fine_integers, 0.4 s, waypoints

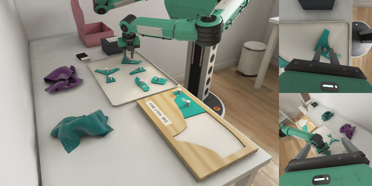R 501 -208 382, 60 49 -64, 59 -81 -7, 110. L 490 -143 39, -19 -29 -94, -83 55 -1, 29. Base. Camera 1219 616 501, -60 -57 -56, -67 74 -3
50134,-20804,38155,-24707,-7589,-11241,11000,49000,-14313,3894,13328,-24837,2472,2864,0,0,0

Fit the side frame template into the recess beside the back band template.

50147,-20786,38156,-24714,-7595,-11238,11000,49001,-14389,2790,13311,-24851,2568,2264,6,4,2
